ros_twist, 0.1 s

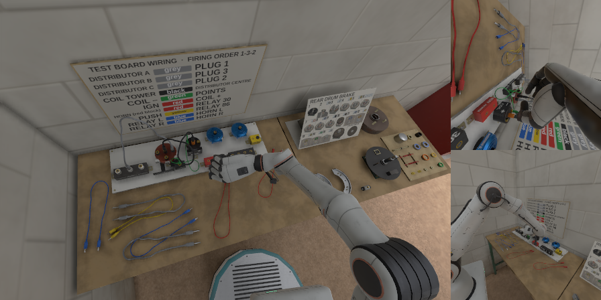R 688 278 173, 63 46 -62, -55 83 5, 9, tips 24 45 155, 25 89 156, 9 62 105, -14 57 94, -30 56 84. Base. Camera 358 363 989, 43 -14 -89, -9 -99 11

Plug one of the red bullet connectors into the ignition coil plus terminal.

twist: {linear: {x: 0.000, y: 0.000, z: 0.000}, angular: {x: 0.00, y: 0.00, z: 0.00}}
gripper: {position: 0.010}
thumb: {thumb_x: 0.000, thumb_y: 0.000, thumb_z: 0.000}
index: {index_x: 0.000, index_y: 0.000, index_z: 0.000}
middle: {middle_x: 0.000, middle_y: 0.000, middle_z: 0.000}
ring: {ring_x: 0.000, ring_y: 0.000, ring_z: 0.000}
little: {little_x: 0.000, little_y: 0.000, little_z: 0.000}
cmd_vel: {linear: {x: 0.070, y: 0.140}, angular: {z: 0.01}}
